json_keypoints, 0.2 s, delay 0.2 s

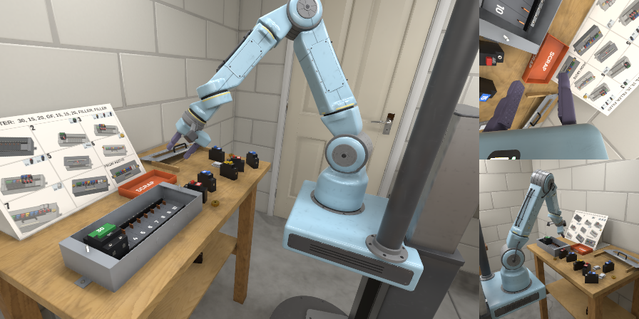R 533 227 1095, 54 31 -78, 46 67 58, 50. Camera 104 747 1325, 35 -86 -37, -91 -40 6
{"arm": {"points": [468.3, 189.4, 1189.2, 516.9, 203.2, 1074.8, 549.4, 250.3, 1116.0]}}

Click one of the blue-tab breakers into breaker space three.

{"arm": {"points": [475.9, 122.4, 1161.6, 501.4, 164.3, 1046.5, 554.2, 186.3, 1087.8]}}
